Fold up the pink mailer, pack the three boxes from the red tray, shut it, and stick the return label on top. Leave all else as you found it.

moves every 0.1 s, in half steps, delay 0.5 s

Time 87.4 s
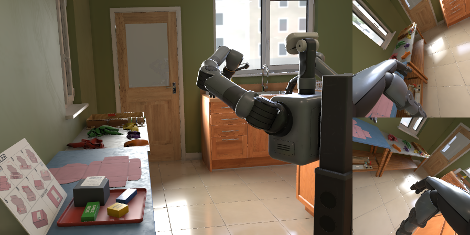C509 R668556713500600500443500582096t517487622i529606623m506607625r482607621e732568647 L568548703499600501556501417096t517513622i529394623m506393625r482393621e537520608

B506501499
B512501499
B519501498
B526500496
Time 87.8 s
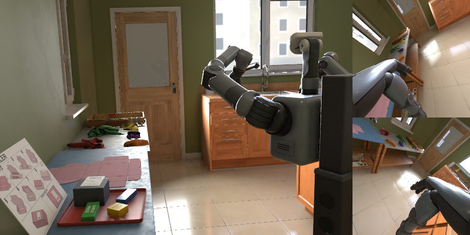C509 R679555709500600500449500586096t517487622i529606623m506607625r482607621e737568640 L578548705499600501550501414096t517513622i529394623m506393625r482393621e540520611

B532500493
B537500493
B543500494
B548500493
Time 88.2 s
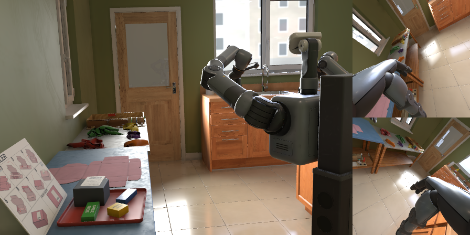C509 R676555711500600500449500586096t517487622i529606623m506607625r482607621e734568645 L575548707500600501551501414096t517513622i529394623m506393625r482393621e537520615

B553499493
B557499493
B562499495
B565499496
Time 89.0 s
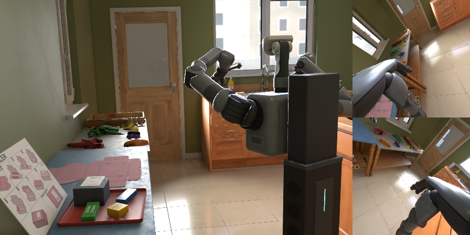C509 R658556744500600500450500586096t517487622i529606623m506607625r482607621e715568679 L557548741500600501550501413096t517513622i529394623m506393625r482393621e517520650

B573499498
R498500501 B573499499
B573499499
B571499500
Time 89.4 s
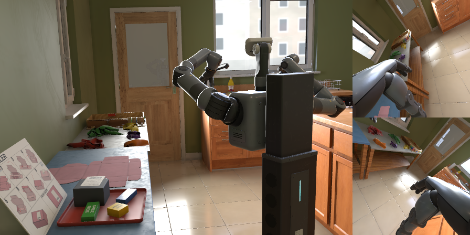C509 R644556769500600500450500587096t517487622i529606623m506607625r482607621e700568704 L543548767500600501549501413096t517513622i529394623m506393625r482393621e502520677

B569499500
B567499501
B565500501
B561500501
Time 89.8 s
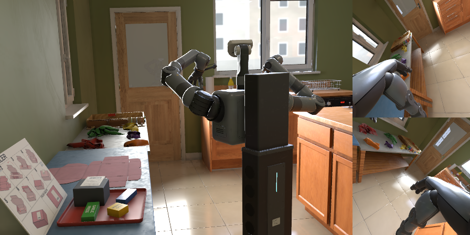C509 R630556797500600500451500587096t517487622i529606623m506607625r482607621e685568731 L529548795500600501548501413096t517513622i529394623m506393625r482393621e487520706

B556500500
B552500499
L502498496 B547500499
B542500499
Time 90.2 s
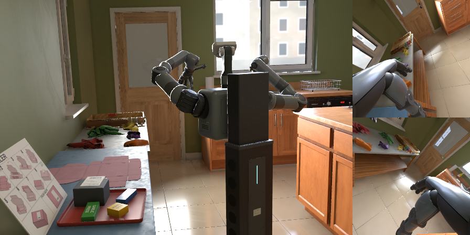C509 R616556823500600500451500587096t517487622i529606623m506607625r482607621e671568756 L515548822500600501548501412096t517513622i529394623m506393625r482393621e473520732

B536500499
B531500499
B524500499
B518500499
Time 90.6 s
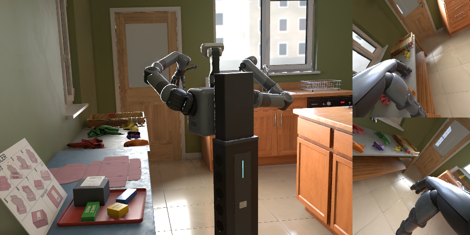C509 R604556844500600500451500587096t517487622i529606623m506607625r482607621e660568776 L503548843500600501548501412096t517513622i529394623m506393625r482393621e462520752

B511500500
hold
B500500504
B497500511
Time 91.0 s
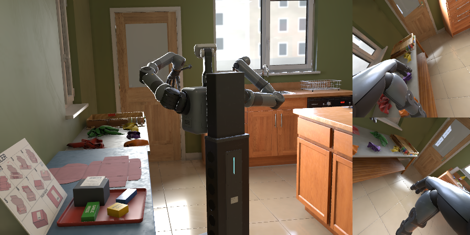C509 R597556857500600499452500588096t517487622i529606623m506607625r482607621e653568788 L496549856500600501548501412096t517513622i529394623m506393625r482393621e455520764

B495499521
L497500499 B494499530
R494498499 L496500498 B492499538
L496500498 B490499544
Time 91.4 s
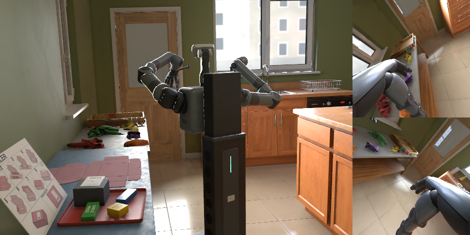C509 R595556861500600499452500588096t517487622i529606623m506607625r482607621e652568791 L494549860500600500548501412096t517513622i529394623m506393625r482393621e454520767

B489499552
B488499558
L499500498 B486499564
R497500499 B484499568
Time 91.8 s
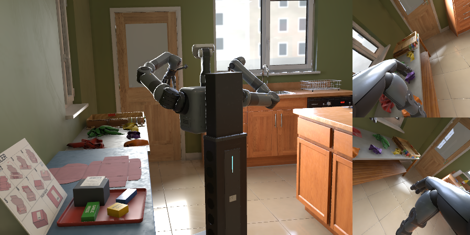C509 R587556862500600500446500584096t517487622i529606623m506607625r482607621e647568797 L486548854500600501554501416096t517513622i529394623m506393625r482393621e451520757

B484498573
L501498497 B483498577
B483498579
B482498579
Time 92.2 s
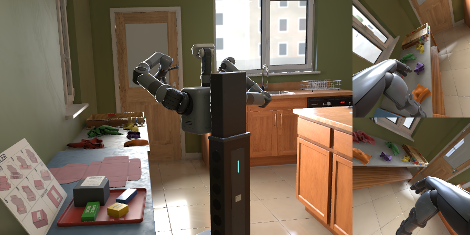C509 R562556862500600500431500572096t517487622i529606623m506607625r482607621e634568809 L464549835500600500569501427096t517513622i529394623m506393625r482393621e449520735

B482498581
B482498581
B483498580
B483498578
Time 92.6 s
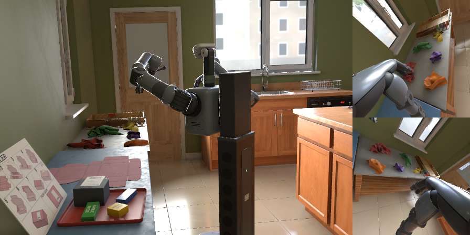C509 R536556856500600500418500557096t517487622i529606623m506607625r482607621e615568820 L446548810499600500582501443096t517513622i529394623m506393625r482393621e452520705

B484498575
B485498571
B486498567
B486498562
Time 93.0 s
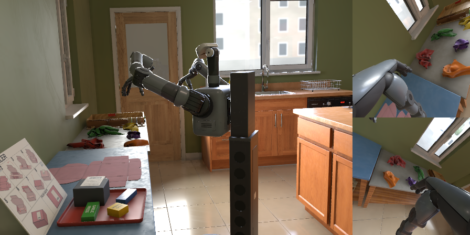C509 R507556843500600500406500535096t517487622i529606623m506607625r482607621e592568828 L431548776499600500593501464096t517513622i529394623m506393625r482393621e462520676

B488498555
R501500502 B490499548
B491499541
L499500503 B493499535
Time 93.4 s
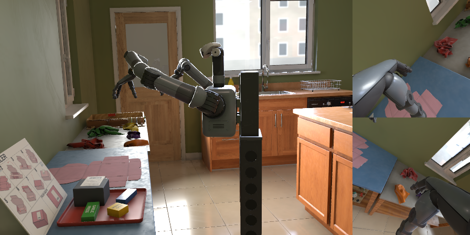C509 R483556825500600500401500513096t517487622i529606623m506607625r482607621e571568829 L424548742499600500599501486096t517513622i529394623m506393625r482393621e477520653

R501500502 B495499527
L499500503 B497499519
R501500502 B498499510
L501500504
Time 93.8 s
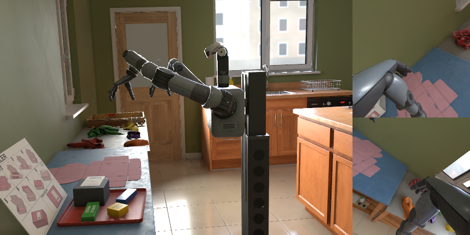C509 R470555809500600500400500497096t517487622i529606623m506607625r482607621e557568828 L425548718499600500600501502096t517513622i529394623m506393625r482393621e490520639

hold
R501500502
hold
hold
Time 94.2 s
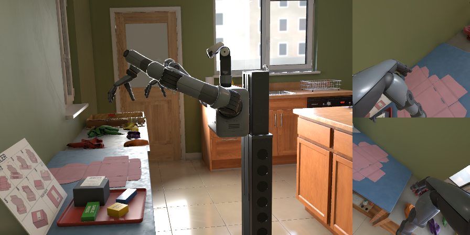C509 R465555801500600500401500490096t517487622i529606623m506607625r482607621e551568826 L426548708499600500600501509096t517513622i529394623m506393625r482393621e496520635

hold
hold
Rt504500500i500503499m500499500r500499500 B500500500
Rt519512501i501508496m500486501r501491501
